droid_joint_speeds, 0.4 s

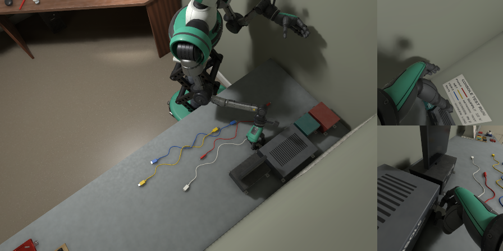R joints 13 13 -1 86 -31 -92 126, 478 -430 16, 44 -20 -88, -49 -87 -5, 6, tips 19 31 107, 18 60 108, 6 45 63, -10 43 56, -22 42 51. L joints 23 6 -23 136 5 -72 102, 475 10 436, 50 -86 -12, -85 -51 11, 96, tips 15 12 123, 21 -106 124, 4 -106 125, -13 -107 122, -28 -104 102. Torso joints 369. Base. Camera 324 -968 1465, -17 35 -92, 95 32 -6

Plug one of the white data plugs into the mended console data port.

[0.02, 0.00, 0.00, -0.02, 0.00, 0.00, -0.01, 1.00, 0.000, 0.004, -0.002, 0.000, 0.000, -0.003, 0.000, 0.000, 0.000, 0.000, 0.000, 0.000, 0.000, 0.000, 0.000, 0.00, 0.00, 0.00, 0.00, 0.00, 0.00, 0.00, 0.00, 0.000, 0.000, 0.000, 0.000, 0.000, 0.000, 0.000, 0.000, 0.000, 0.000, 0.000, 0.000, 0.000, 0.000, 0.000, 0.000, 0.000, 0.000, 0.000]
